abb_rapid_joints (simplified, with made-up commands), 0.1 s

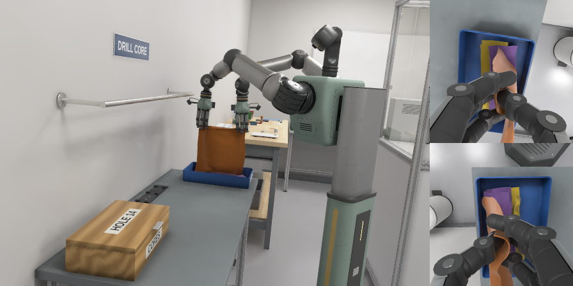R joints 123 2 -119 87 -67 39 41, 522 3 274, -9 -3 -100, -65 76 4, 0, tips 0 -5 144, 23 -6 144, 0 10 150, -23 -5 144. L joints 117 2 -137 54 -71 45 -90, 682 140 276, 1 6 -100, 65 -76 -4, 0, tips 0 3 144, 23 7 143, 0 -12 150, -23 2 144. Torso joints 783. Base. Camera -808 1428 534, 72 -67 -17, -67 -74 7
T_ROB_R: MoveAbsJ [123.1,2.4,-119.4,86.6,-67.0,39.1,41.0], v10, fine, tool0;
T_ROB_R: g_MoveTo 0.0;
T_ROB_R: Set_thumb [0.0,-5.2,144.1];
T_ROB_R: Set_index [23.0,-6.1,143.6];
T_ROB_R: Set_middle [0.0,10.2,149.7];
T_ROB_R: Set_ring [-23.0,-4.7,143.8];
T_ROB_L: MoveAbsJ [116.8,1.6,-136.8,54.4,-70.5,44.9,-90.3], v10, fine, tool0;
T_ROB_L: g_MoveTo 0.0;
T_ROB_L: Set_thumb [0.0,2.8,144.0];
T_ROB_L: Set_index [23.0,6.5,143.5];
T_ROB_L: Set_middle [0.0,-12.4,149.7];
T_ROB_L: Set_ring [-23.0,2.2,144.0];
Set_torso [782.6];
Set_base [0.0,0.0,0.0];

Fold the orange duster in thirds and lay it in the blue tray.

T_ROB_R: MoveAbsJ [124.0,2.5,-120.4,85.6,-68.1,39.2,40.7], v100, fine, tool0;
T_ROB_R: Set_thumb [0.0,6.2,138.2];
T_ROB_R: Set_index [23.0,-6.4,143.4];
T_ROB_R: Set_middle [0.0,-4.8,143.6];
T_ROB_R: Set_ring [-23.0,-5.3,143.5];
T_ROB_L: MoveAbsJ [116.1,-1.3,-138.1,50.1,-69.1,46.7,-91.9], v200, fine, tool0;
T_ROB_L: Set_thumb [0.0,-8.4,137.9];
T_ROB_L: Set_index [23.0,6.3,143.0];
T_ROB_L: Set_middle [0.0,3.5,142.8];
T_ROB_L: Set_ring [-23.0,3.1,143.0];
